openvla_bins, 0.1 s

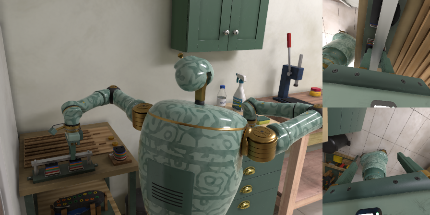R 413 195 1382, -2 94 33, 87 18 -46, 110. L -399 215 1267, -8 95 29, -43 -30 85, 25. Base. Camera 1564, 2 -94 -33

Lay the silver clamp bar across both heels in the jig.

128 128 128 128 128 128 255 128 129 128 128 128 128 91 128 128 128
